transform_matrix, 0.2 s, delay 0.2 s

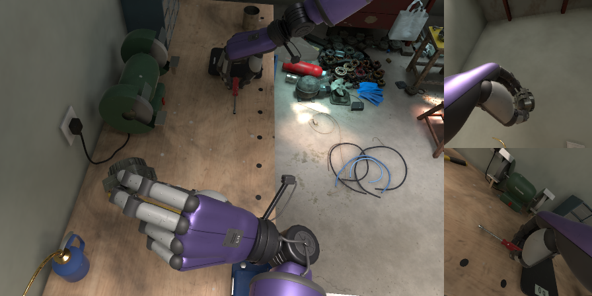R 585 -846 32, 14 0 -99, 99 0 14, 15, tips 27 58 217, 42 99 219, 11 100 219, -18 75 98, -39 74 88. L 755 -167 389, 92 -38 -12, -31 -49 -81, 70, tips 25 -32 218, 42 -130 219, 11 -126 219, -18 -75 98, -39 -73 89. Camera 588 148 981, 2 -58 -81, -100 -8 3
right matrix: 0.000 0.991 0.137 0.585 1.000 0.000 -0.002 -0.846 -0.002 0.137 -0.991 0.032; gripper: 0.015; thumb: 0.027 0.058 0.217; index: 0.042 0.099 0.219; middle: 0.011 0.100 0.219; ring: -0.018 0.075 0.098; little: -0.039 0.074 0.088
left matrix: -0.256 -0.308 0.916 0.755 -0.782 -0.492 -0.384 -0.167 0.569 -0.814 -0.115 0.389; gripper: 0.070; thumb: 0.025 -0.032 0.218; index: 0.042 -0.130 0.219; middle: 0.011 -0.126 0.219; ring: -0.018 -0.075 0.098; little: -0.039 -0.073 0.089

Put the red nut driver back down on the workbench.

right matrix: 0.001 0.990 0.139 0.584 1.000 -0.001 -0.003 -0.847 -0.003 0.139 -0.990 0.030; gripper: 0.000; thumb: 0.032 0.103 0.199; index: 0.036 0.075 0.209; middle: 0.010 0.082 0.211; ring: -0.018 0.076 0.098; little: -0.038 0.073 0.089
left matrix: -0.257 -0.306 0.917 0.755 -0.781 -0.493 -0.384 -0.166 0.570 -0.814 -0.112 0.390; gripper: 0.055; thumb: 0.032 -0.082 0.205; index: 0.039 -0.103 0.213; middle: 0.010 -0.105 0.212; ring: -0.018 -0.076 0.098; little: -0.038 -0.072 0.089
